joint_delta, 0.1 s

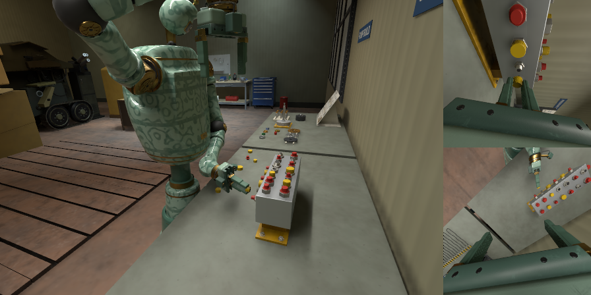R joints 142 59 -114 103 -110 131 -161, 382 -333 1383, 0 0 -100, 42 91 0, 110. L joints 19 -4 -83 71 -56 -64 16, 381 -157 966, 91 -40 -11, 1 -25 97, 19. Torso joints 494. Base. Camera 588 -859 1395, -36 87 -34, 93 37 -4

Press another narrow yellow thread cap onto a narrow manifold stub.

R500500500500500500500500 L500500500500501500498481 B500500500
